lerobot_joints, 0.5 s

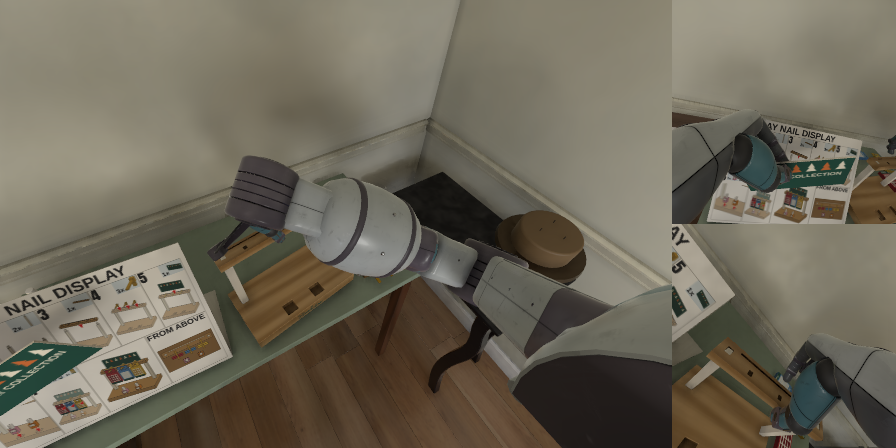R joints 50 27 -48 129 12 -106 33, 577 -57 1017, 12 -26 -96, 96 28 4, 29, tips 21 24 153, 22 92 155, 9 54 92. L joints -27 40 45 137 79 -56 38, 406 393 1060, 23 -70 -68, -95 -31 1, 0, tips 22 -51 153, 25 -69 154, 9 -56 79. Torso joints 537. Base. Camera 140 -30 1511, 60 -25 -76, -38 -92 0
{"right_j1.pos": 49.8, "right_j2.pos": 27.4, "right_j3.pos": -48.2, "right_j4.pos": 129.1, "right_j5.pos": 11.9, "right_j6.pos": -105.7, "right_j7.pos": 33.2, "right_grip.pos": 24, "right_thumb_x.pos": 21.3, "right_thumb_y.pos": 24.1, "right_thumb_z.pos": 152.9, "right_index_x.pos": 21.7, "right_index_y.pos": 92.3, "right_index_z.pos": 154.6, "right_middle_x.pos": 9.0, "right_middle_y.pos": 53.8, "right_middle_z.pos": 92.3, "left_j1.pos": -27.5, "left_j2.pos": 39.8, "left_j3.pos": 44.5, "left_j4.pos": 136.6, "left_j5.pos": 79.1, "left_j6.pos": -55.8, "left_j7.pos": 37.8, "left_grip.pos": 0, "left_thumb_x.pos": 21.6, "left_thumb_y.pos": -51.1, "left_thumb_z.pos": 152.5, "left_index_x.pos": 24.5, "left_index_y.pos": -69.2, "left_index_z.pos": 154.3, "left_middle_x.pos": 8.6, "left_middle_y.pos": -56.3, "left_middle_z.pos": 78.6, "t1.pos": 537.3, "forward.pos": 0.0, "left.pos": 0.0, "turn_left.pos": 0.0}

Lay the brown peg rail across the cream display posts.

{"right_j1.pos": 54.2, "right_j2.pos": 24.9, "right_j3.pos": -47.0, "right_j4.pos": 130.5, "right_j5.pos": 14.9, "right_j6.pos": -111.9, "right_j7.pos": 33.0, "right_grip.pos": 24, "right_thumb_x.pos": 21.5, "right_thumb_y.pos": 24.4, "right_thumb_z.pos": 152.9, "right_index_x.pos": 21.4, "right_index_y.pos": 92.5, "right_index_z.pos": 154.5, "right_middle_x.pos": 9.0, "right_middle_y.pos": 54.3, "right_middle_z.pos": 91.9, "left_j1.pos": -27.5, "left_j2.pos": 39.8, "left_j3.pos": 44.5, "left_j4.pos": 136.7, "left_j5.pos": 79.1, "left_j6.pos": -55.8, "left_j7.pos": 37.9, "left_grip.pos": 0, "left_thumb_x.pos": 22.7, "left_thumb_y.pos": -62.0, "left_thumb_z.pos": 148.8, "left_index_x.pos": 25.8, "left_index_y.pos": -60.0, "left_index_z.pos": 151.2, "left_middle_x.pos": 8.6, "left_middle_y.pos": -55.8, "left_middle_z.pos": 78.9, "t1.pos": 537.2, "forward.pos": 0.0, "left.pos": 0.0, "turn_left.pos": 0.0}
